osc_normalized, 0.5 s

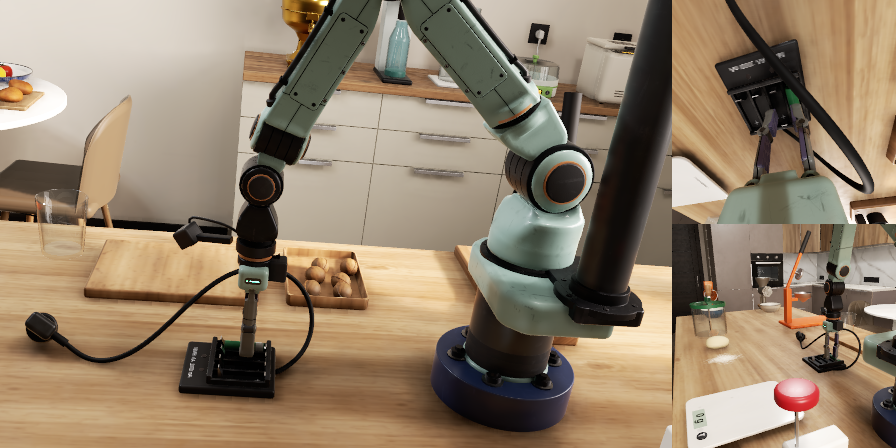R 316 -26 43, 0 0 -100, -3 -100 0, 18. Camera 342 769 516, -13 -92 -37, -99 10 12

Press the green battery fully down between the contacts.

[0.003, 0.059, 0.192, 0.000, 0.000, 0.000, -0.27]
